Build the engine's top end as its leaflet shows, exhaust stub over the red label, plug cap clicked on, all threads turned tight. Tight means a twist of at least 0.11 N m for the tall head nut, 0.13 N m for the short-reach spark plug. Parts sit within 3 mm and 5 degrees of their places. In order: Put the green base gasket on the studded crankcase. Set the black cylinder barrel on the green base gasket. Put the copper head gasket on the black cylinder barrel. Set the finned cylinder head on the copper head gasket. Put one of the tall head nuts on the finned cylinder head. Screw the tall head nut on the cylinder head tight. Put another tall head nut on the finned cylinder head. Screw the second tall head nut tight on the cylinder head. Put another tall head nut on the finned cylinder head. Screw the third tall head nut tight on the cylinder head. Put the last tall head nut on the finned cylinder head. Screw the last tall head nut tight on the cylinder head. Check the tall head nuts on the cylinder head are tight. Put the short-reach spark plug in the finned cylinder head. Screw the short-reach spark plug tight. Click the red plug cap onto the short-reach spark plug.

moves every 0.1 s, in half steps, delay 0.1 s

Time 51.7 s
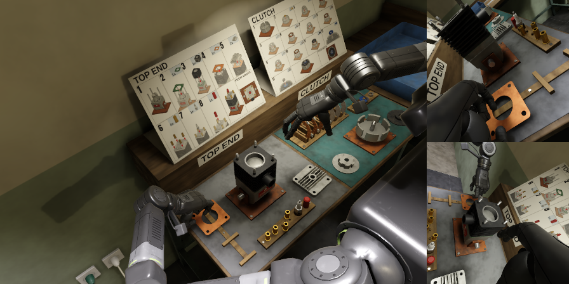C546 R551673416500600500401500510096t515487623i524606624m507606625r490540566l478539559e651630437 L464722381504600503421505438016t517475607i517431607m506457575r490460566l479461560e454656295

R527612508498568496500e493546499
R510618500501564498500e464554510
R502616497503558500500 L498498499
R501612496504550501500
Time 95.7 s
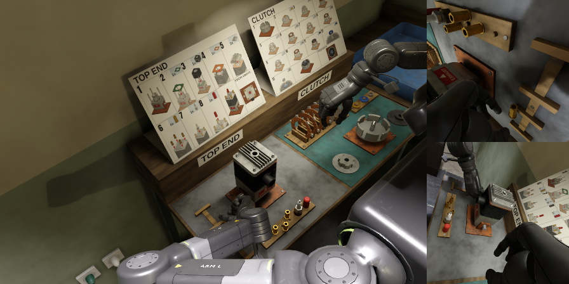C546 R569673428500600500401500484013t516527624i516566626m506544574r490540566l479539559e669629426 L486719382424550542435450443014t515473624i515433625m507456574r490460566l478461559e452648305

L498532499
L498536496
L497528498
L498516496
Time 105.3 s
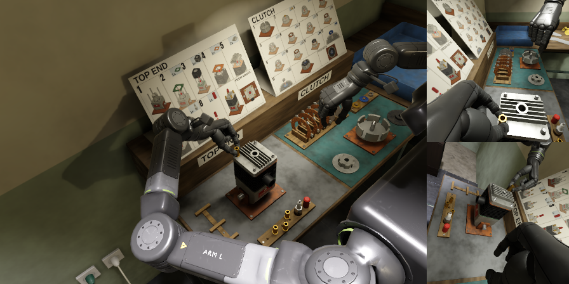C546 R569673428500600500401500484013t516527624i516566626m506544574r490540566l479539559e669629426 L496676410551583476455502411002t517466624i516443625m507455563r490457556l478458551e457647324

Lt499490497i501508497
Lt500497499i501503499
L500500497499500502500t500501500i500499500
Lt500501500i500499500
Lt500502500i499498500
Lt500502500i499498500
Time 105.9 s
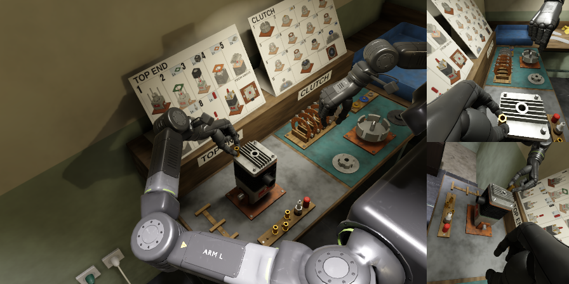C546 R569673428500600500401500484013t516527624i516566626m506544574r490540566l479539559e669629426 L496676410550583475455501411005t517468624i516441625m507455563r490457556l478458551e457647325

Lt500505500i499494500m500500502r500501501l500501501
Lt499504500m500499504r500501502l500500503
Lm499501505r500502506l501502505
Li500498500m499502507r500501504l501501503
Lm500501504r500501507l501502505
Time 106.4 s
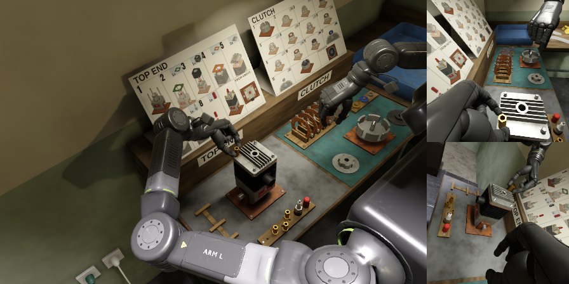C546 R569673428500600500401500484013t516527624i516566626m506544574r490540566l479539559e669629426 L496676410550583475455501411012t516472624i515435625m507454566r490458559l478459554e457647325

L500496497m500499503r500501505
L500496497500498500500m500500502r500501503
L500496497496488505500m500500502r500500502l500500501
L501496496490476513500m500500502r500500501
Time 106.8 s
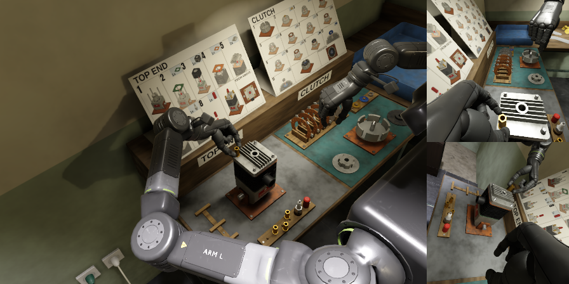C546 R569673428500600500401500484013t516527624i516566626m506544574r490540566l479539559e669629426 L496676410550583476455501411013t516472624i515434626m506456571r490460565l479461559e457646324

L504494495480452525500m500500502
L505494494473432537500e479430478
L505492494472418542500
L504492495474412543500m500500501
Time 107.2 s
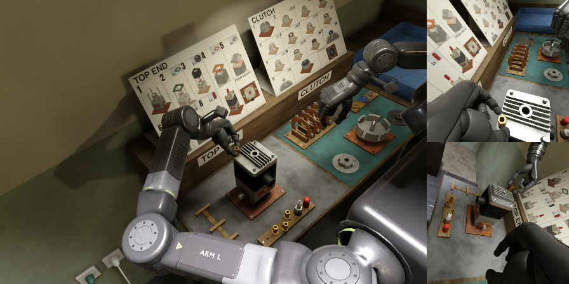C546 R569673428500600500401500484013t516527624i516566626m506544574r490540566l479539559e669629426 L496676410544587479481486403013t516472624i515434626m506456573r490460566l478461559e454640321

L504494495476408540500
L504494498479404540500
L504494498483402538500
L504494498488402539500
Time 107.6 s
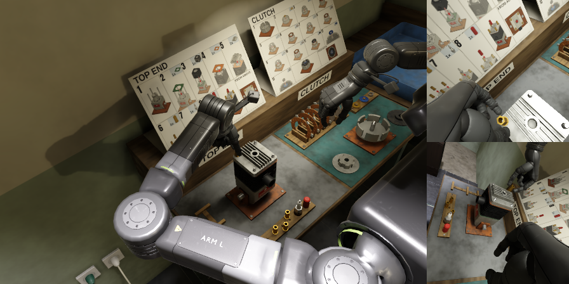C546 R569673428500600500401500484013t516527624i516566626m506544574r490540566l479539559e669629426 L496675410530594486543473414012t516472624i515434625m507456574r490460566l478461559e455626325

L504496495492400537500e551458583
L505496494494400533500
L505496494499400530500e569460584
L508496493502406527500e575446576
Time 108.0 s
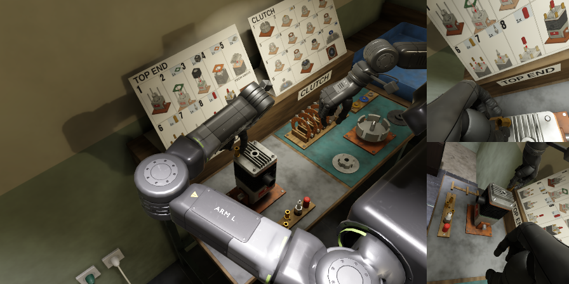C546 R569673428500600500401500484013t516527624i516566626m506544574r490540566l479539559e669629426 L496675410514599494590485459012t516472624i515434626m507456574r490460566l478461559e464618339

L505496494504426521500e565442556
L505498494503448512500e550454537
L499498494502472507500
hold
